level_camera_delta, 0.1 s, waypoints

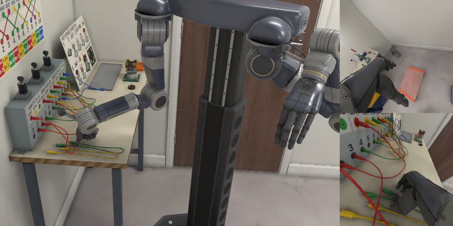R -337 873 1242, -35 93 5, 14 0 99, 5, tips 18 33 106, 18 62 108, 6 44 74, -10 40 66, -21 39 60. L 321 480 765, 0 100 0, 58 0 81, 96, tips 15 12 123, 21 -106 124, 4 -106 125, -13 -107 122, -28 -104 102. Base. Camera 885, 2 50 87, 100 -5 0

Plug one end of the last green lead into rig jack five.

R492520501500500500501t500500500i500500500m500500500r500500500l500500500 L499500500 B500500500
